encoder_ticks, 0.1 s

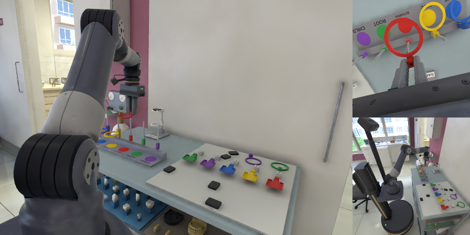R joints -32 47 50 0 84 31, 545 306 174, -1 0 -100, -1 100 0, 13. Torso joints 492. Base. Camera -121 -366 383, 81 53 -24, 55 -83 4
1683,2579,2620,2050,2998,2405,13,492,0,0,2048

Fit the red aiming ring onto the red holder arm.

1681,2567,2641,2050,2988,2407,0,492,0,0,2048
